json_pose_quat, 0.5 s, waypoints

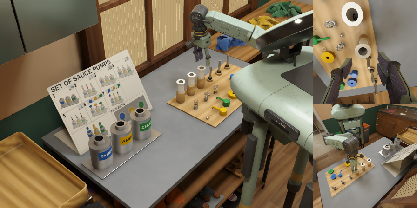R 731 -115 158, 1 -17 -99, 100 6 0, 56. Base. Camera -489 829 1042, 70 -39 -60, -50 -86 -3
{"arm": {"position": [0.731, -0.115, 0.158], "rotation": [0.060, 0.683, 0.726, -0.057], "gripper": 0.056}, "base": [0.000, 0.000, 0.000]}

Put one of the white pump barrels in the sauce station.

{"arm": {"position": [0.729, -0.113, 0.155], "rotation": [0.061, 0.681, 0.728, -0.057]}, "base": [-0.001, -0.001, 0.003]}
